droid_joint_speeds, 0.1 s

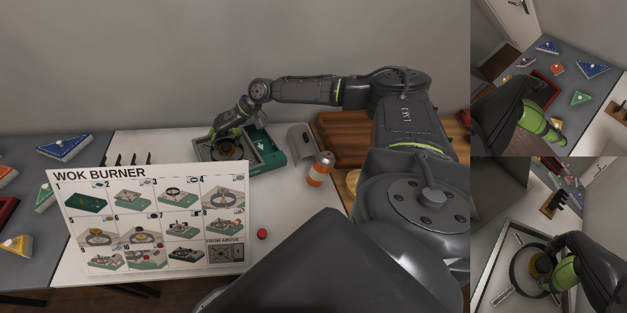R joints 76 67 -94 92 111 -44 -48, 488 -301 93, 2 0 -100, 52 86 1, 48, tips 15 15 124, 23 78 126, 6 78 126, -10 40 66, -21 40 59. L joints 74 41 -35 72 55 -98 52, 614 330 321, -4 -41 -91, -84 -48 25, 96, tips 15 12 123, 21 -106 124, 4 -106 125, -13 -107 122, -28 -104 102. Torso joints 472. Base. Head -36 51. Camera 85 -45 615, 51 -37 -78, -59 -81 0

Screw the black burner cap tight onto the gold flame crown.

[-0.10, -0.58, 0.34, -0.99, 0.56, -1.45, -1.99, 0.50, 0.000, 0.000, 0.000, 0.000, 0.000, 0.000, 0.000, 0.000, 0.000, 0.000, 0.000, 0.000, 0.000, 0.000, 0.000, 0.00, 0.00, 0.00, 0.00, 0.00, 0.00, 0.00, 0.00, 0.000, 0.000, 0.000, 0.000, 0.000, 0.000, 0.000, 0.000, 0.000, 0.000, 0.000, 0.000, 0.000, 0.000, 0.000, 0.000, 0.000, 0.000, 0.00, 0.00, 0.00]
